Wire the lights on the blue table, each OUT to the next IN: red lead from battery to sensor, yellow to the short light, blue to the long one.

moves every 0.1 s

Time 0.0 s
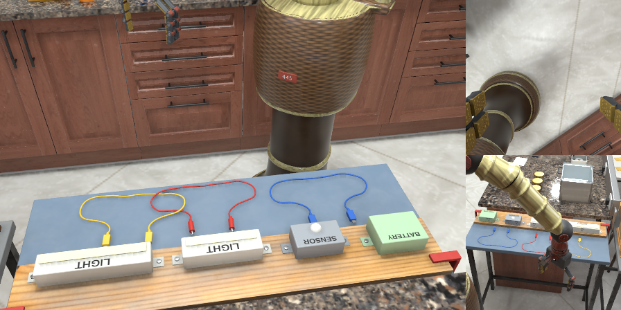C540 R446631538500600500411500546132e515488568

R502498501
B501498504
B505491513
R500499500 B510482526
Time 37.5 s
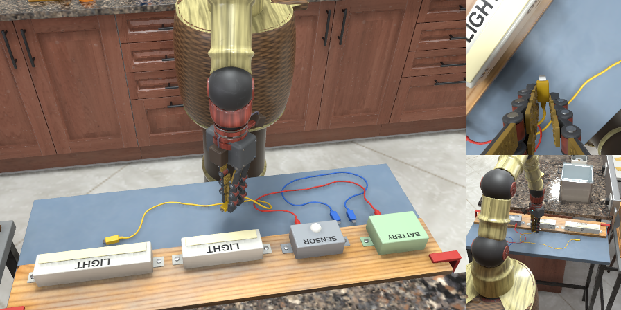C540 R504670422499600500421500561013e505515485

R537498506500480499500
R537498506500480499500
R537498505500480499500
R537498505500480500500
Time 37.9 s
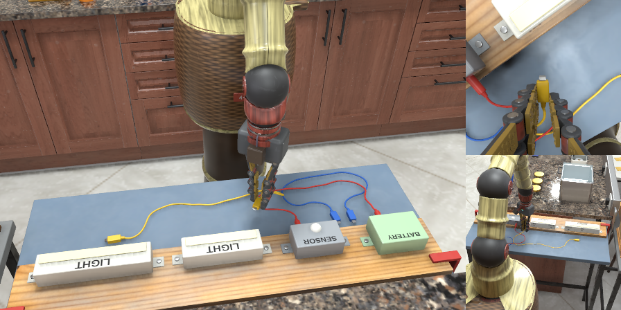C540 R520670424500600500406500535013e513515486

R536498505500480500500
R536499506500479499500
R536499506500479499500
R536501506500480499500
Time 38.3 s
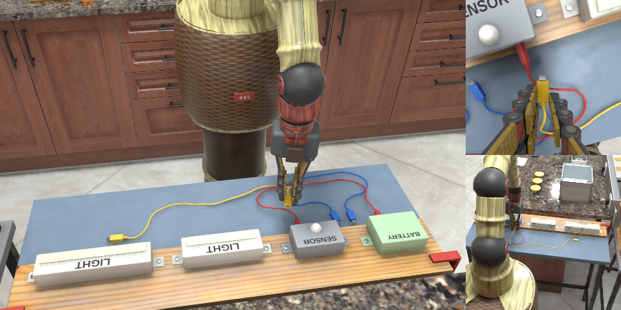C540 R535670426499600500400499506013e522515487

R534504504500481499500
R528512498500485499500
R520516491500490499500
R511512486500495499500
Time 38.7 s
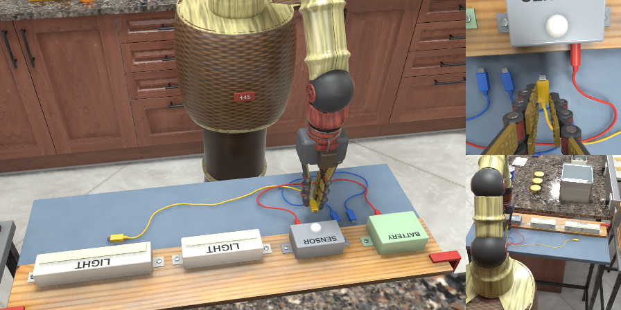C540 R548674426499600500401499484013e530520485

R505504485
R501498490
hold
hold
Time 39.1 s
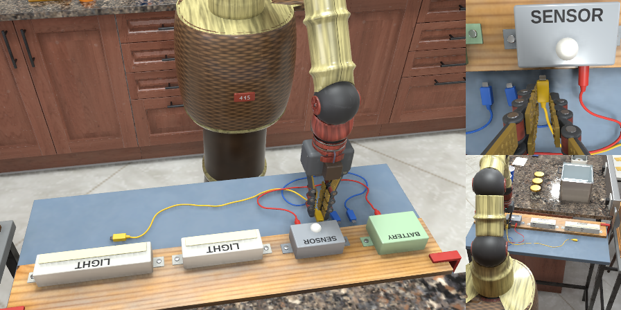C540 R549676421500600500401500483013e530523483

hold
R500499496500499500500
R500500492
R500499491
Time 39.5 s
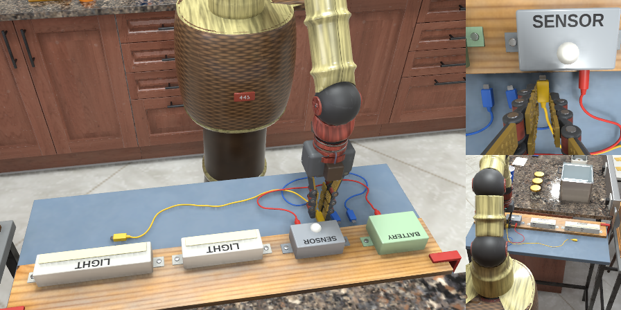C540 R550676420500600500402500482013e530524482

R500499494
R500498496
R500498496499500500500
R500498495
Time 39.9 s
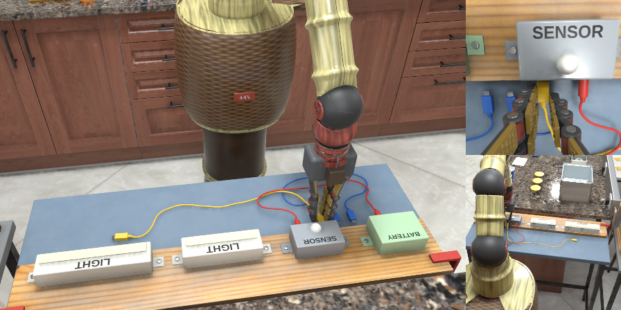C540 R550676418500600501402500482013e531525481

R500498493
R501497490
R501497489
R501498489
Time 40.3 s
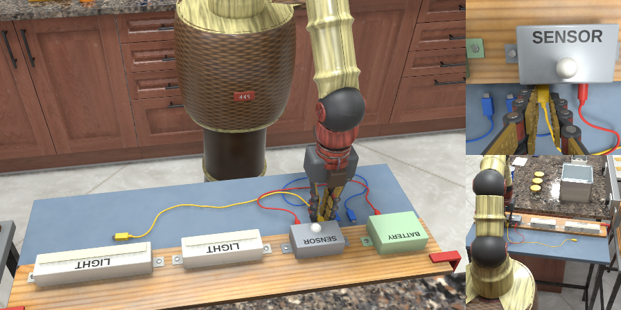C540 R550676416499600501402500482013e531526480

hold
hold
R500497498
R499497502
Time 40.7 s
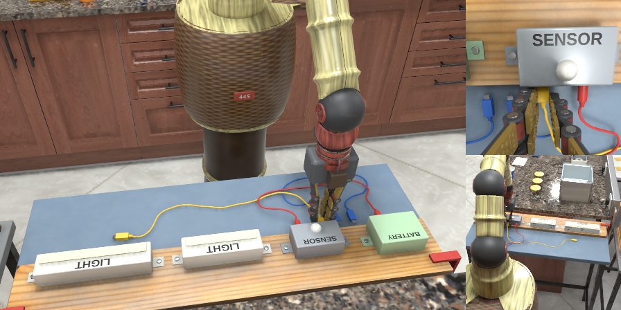C540 R550676416499600502402500482013e531526480

R499497503
R499497503
hold
hold
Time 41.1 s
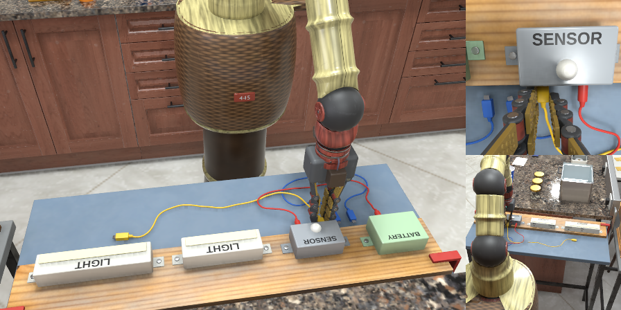C540 R550676416500600500402500482013e531525481

R499497501500500500510
R499497500500500500514
hold
hold
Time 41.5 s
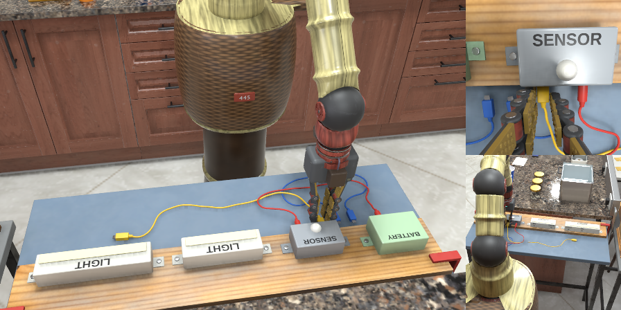C540 R550676416500600500402500482017e531525481

R499498500
hold
hold
R499497502
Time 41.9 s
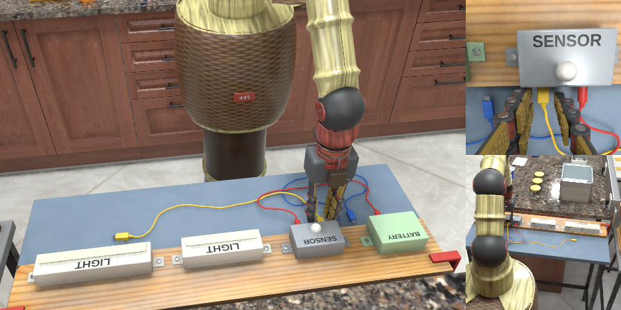C540 R550676416500600500402500482028e531525481

R498488505
R495479508
R483474508500506500500
R470478506500512500500
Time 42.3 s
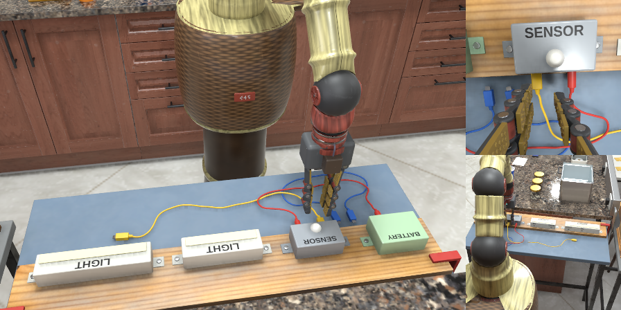C540 R548669418500600500401500485028e529519484

R460487501500516500500
R458495497500518500500
R457499495501520500500
R458498495501520500500
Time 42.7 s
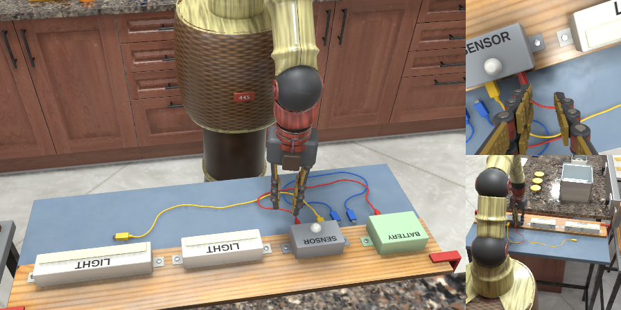C540 R529666416500600500401500514028e519516484

R458498496500520500500
R458497496499519501500
R457498496500519501500
R457498496500519500500
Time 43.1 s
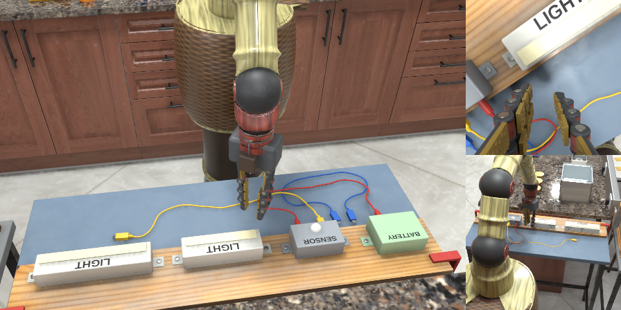C540 R512666414500600500409500541028e510516483

R457499496500520500500
R458499496500520501500
R458500496500519501500
R458501497500519501500
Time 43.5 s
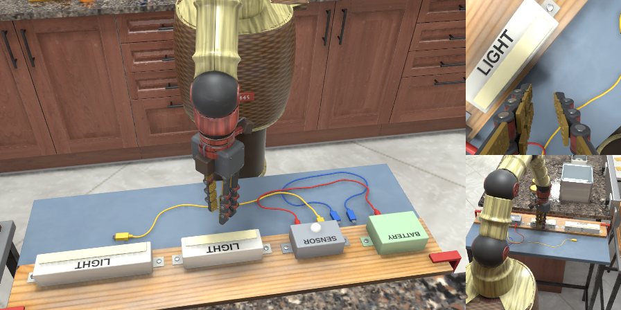C540 R494667412500600500424500565028e500517482

R458502498500519500500
R459502499500520500500
R459502499499520501500
R459503499500519501500
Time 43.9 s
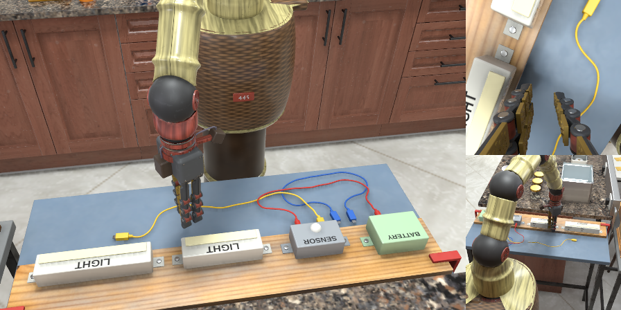C540 R477668411500600500445500584028e490520481

R459503499500519501500
R458503498500519501500
R459503499500520501500
R460502499499519500500
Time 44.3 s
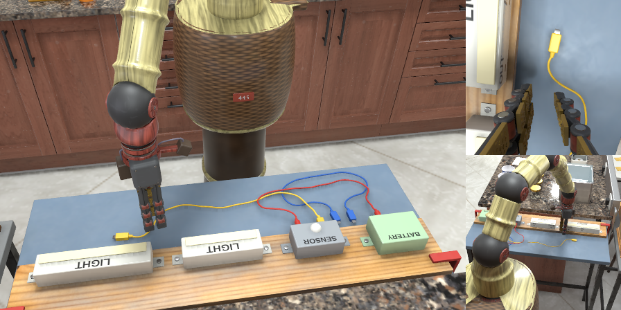C540 R459670410500600500471500596028e481524480

R464501499499517500500
R469501499500515501500
R478501500500511501500
R486500500500507501500
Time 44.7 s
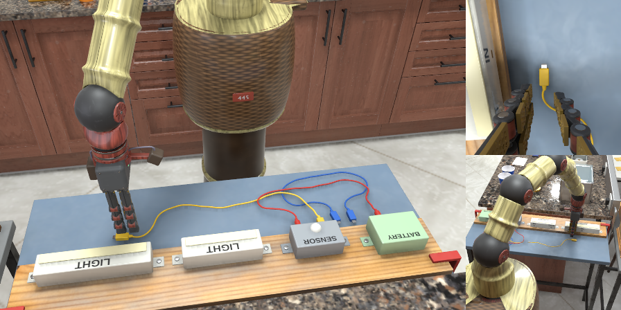C540 R447672409501600500489500599028e473527479

R493498501500504501500
R498498501
hold
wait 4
R502498502
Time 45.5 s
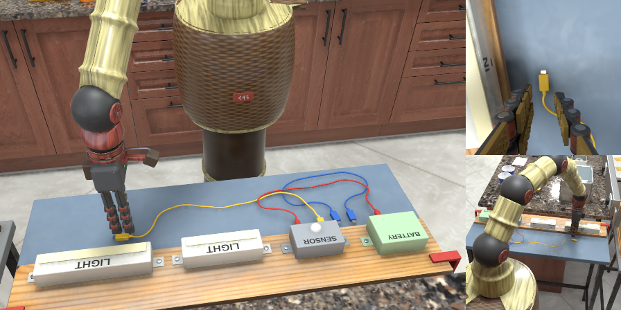C540 R446672409500600500492500600028e472528479

hold
R502498501
hold
hold
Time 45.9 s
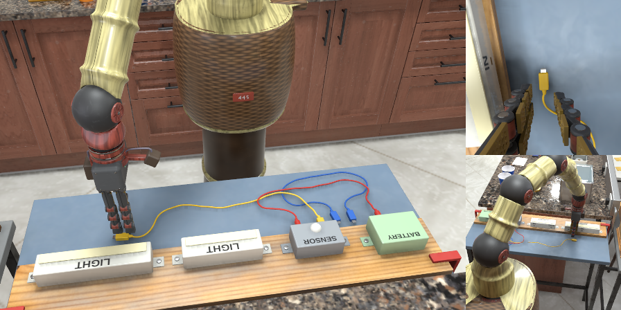C540 R446672409500600500492500600028e473528479

R501505502
R501513502
R501521502500499500500
R500521500499499500500
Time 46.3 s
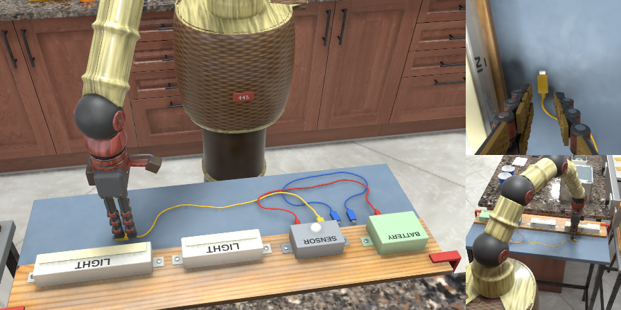C540 R447676409500600501492499600028e472531478

R501518501
R501511502
R501505502
hold
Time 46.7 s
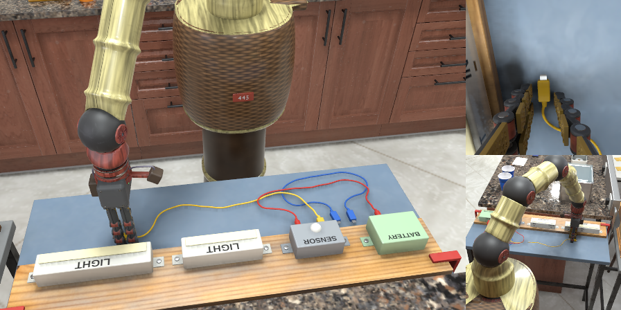C540 R447683409500600500491500600028e471535476

hold
R501499501500500500490
R501499501500500500490
R501499501500500500490
hold
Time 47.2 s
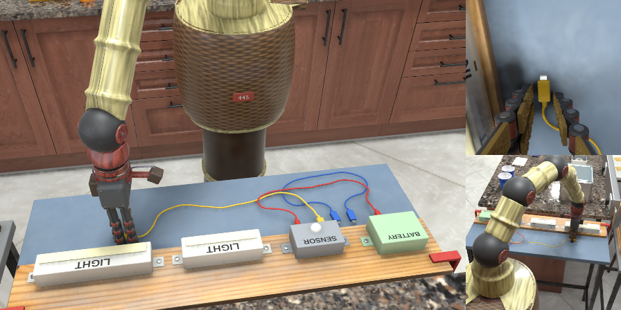C540 R447683409500600500491500600025e471535476

R501499502500500500490
R501499502500500500481
hold
hold
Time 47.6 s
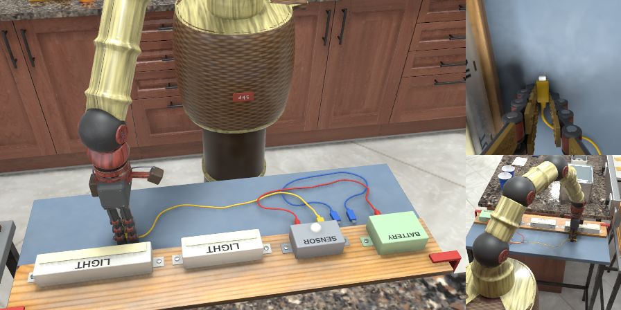C540 R447683409500600500491500600014e471535476

hold
hold
hold
hold
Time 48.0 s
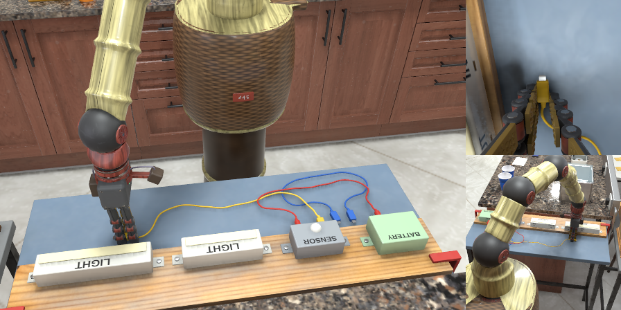C540 R447683409500600500491500600014e471535476

R500498501
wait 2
R501498501
R501496501
R501487502
R502476502500498500500
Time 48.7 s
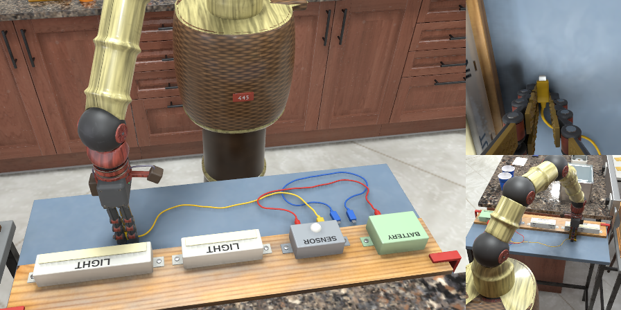C540 R446682409500600500491500600013e471534477

R507472504500492500500
R514477505500485500500
R520485506500481500500
R524490505500480500500
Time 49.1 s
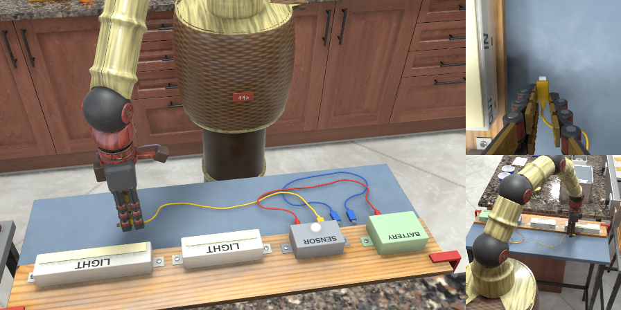C540 R451673411500600500473500596013e475526480

R526493505500480500500
R526495505500480500500
R526495506500480500500
R526496507501480500500
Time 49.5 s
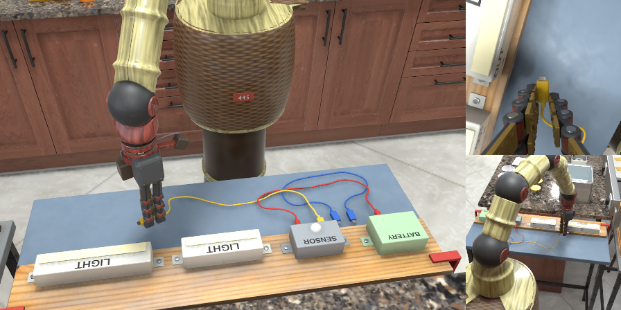C540 R460671412500600499450500586013e481523481

R526495506500480500500
R526496506500480499500
R526497505500480499500
R526498506500480500500
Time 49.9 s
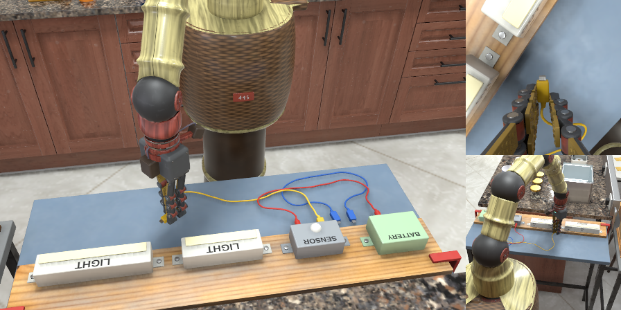C540 R471670414500600500427500568013e486520482

R526500507500480500500
R526500506500480500500
R526501506500480500500
R525501506500480500500
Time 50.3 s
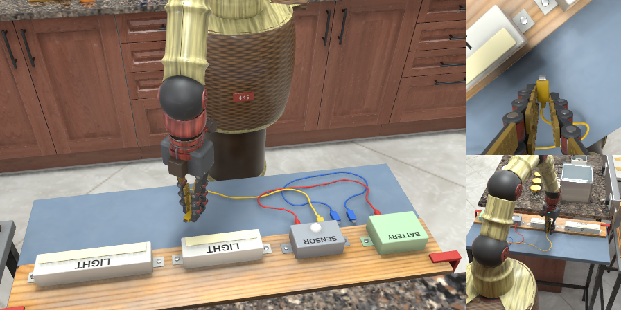C540 R483671417499600500409500541013e493519482

R525502506500480499500
R525502506500480499500
R526503506500480500500
R525502506500480500500
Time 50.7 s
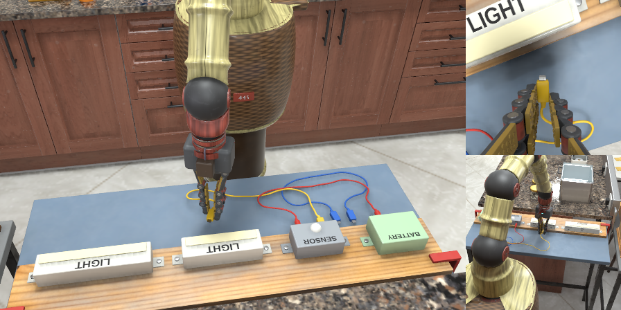C540 R493673419500600500401500513013e498519482

R526503505500480499500
R525504503500481499500
R525505498500484500500
R523504492500489500500
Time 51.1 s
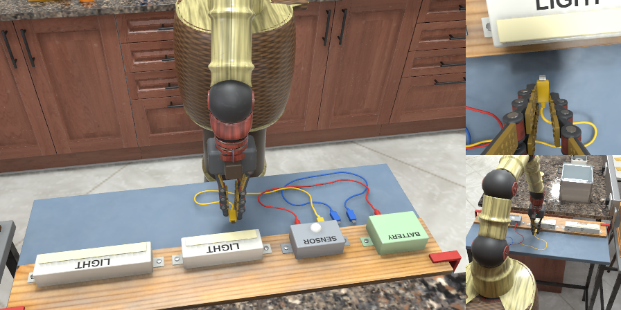C540 R504675419500600500401500486013e504520481

R517502487
R508500487500498499500
R502499491
hold
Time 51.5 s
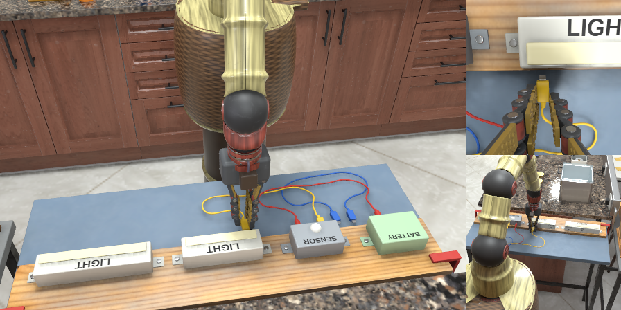C540 R509676414500600501402500481013e507523479

hold
R499497501499500500500
hold
hold
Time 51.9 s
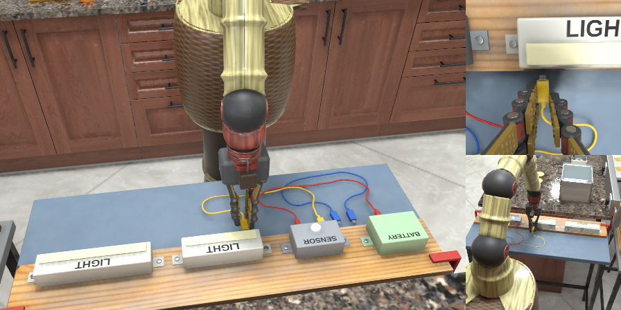C540 R509676414500600500402500481013e507523479

hold
hold
R499498501
R498498501
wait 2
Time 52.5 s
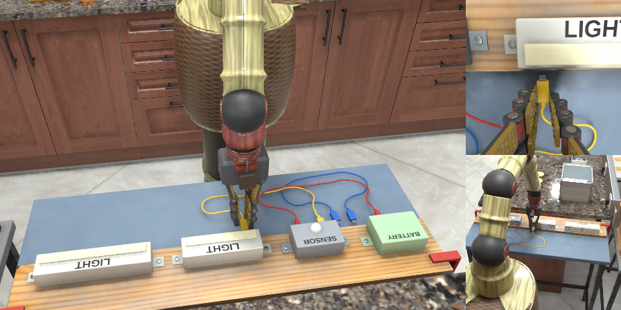C540 R508676414500600500402500481013e507523479

hold
R500499498
R501499495
R501499494
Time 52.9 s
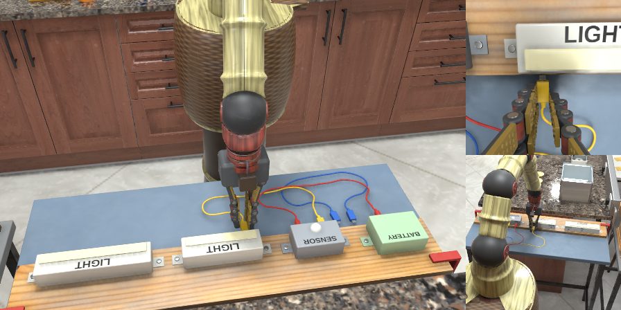C540 R509676412500600500402500481013e507523478

R501499495
R500499497
R500498497
R500498495
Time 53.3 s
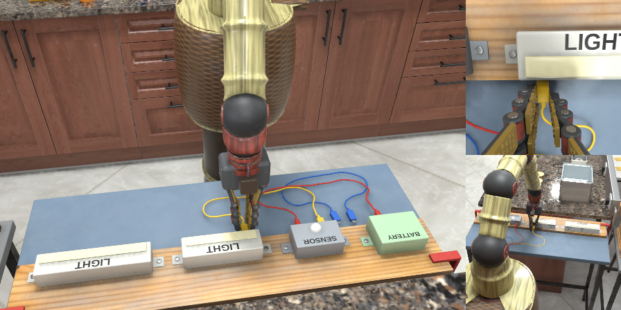C540 R509676411500600500402500481013e507524478

R501498493
R501498491
R501498489
R501498490
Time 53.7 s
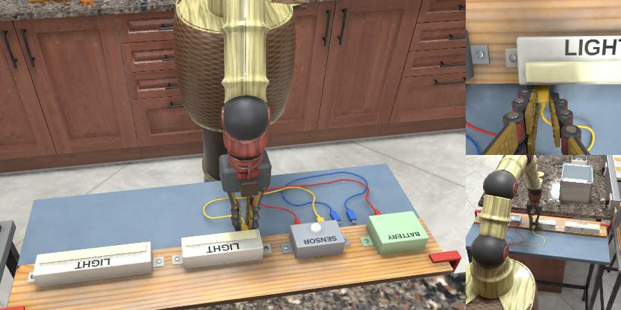C540 R509676410500600501402500481013e507526476

hold
hold
R500498498498500500500
R499498502
hold
